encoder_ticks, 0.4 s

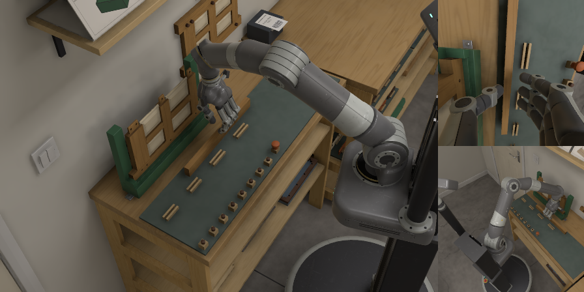R joints -15 43 -42 93 11 73 136, 603 -141 103, -10 2 -100, -97 23 10, 29, tips 0 -27 176, 30 25 178, 0 25 178, -30 25 178. Torso joints 779. Base. Camera 113 1133 1505, 24 -62 -75, -95 -31 -5
1875,2540,1567,3109,2168,2878,3601,29,0,-27,176,30,25,178,0,25,178,-30,25,178,779,0,0,2048

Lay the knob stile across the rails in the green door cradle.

1879,2557,1570,3109,2187,2864,3613,29,0,-27,176,30,25,178,0,25,178,-30,25,178,779,0,0,2048
